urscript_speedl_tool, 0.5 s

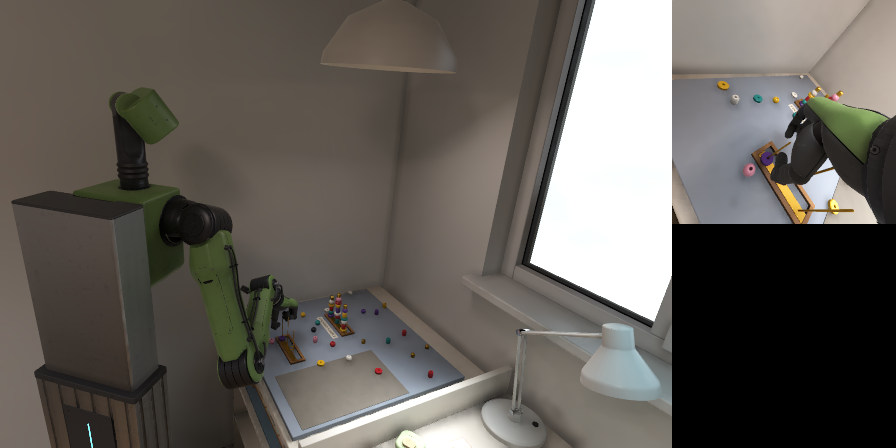R -125 783 1165, 2 100 3, 56 -4 83, 16, tips 17 25 106, 17 67 108, 6 44 67, -10 41 60. Base. Camera 1624, 2 33 94, 100 -7 0

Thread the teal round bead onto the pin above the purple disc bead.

speedl(in_tool([-0.022, 0.129, -0.068, -0.14, 0.07, 0.31]), a=5)
rq_move(209)
set_thumb([0.000, 0.004, 0.000])
set_index([0.000, 0.000, 0.000])
set_middle([0.000, 0.000, 0.011])
set_ring([0.000, -0.002, 0.007])
set_base([0.000, 0.000, 0.000])
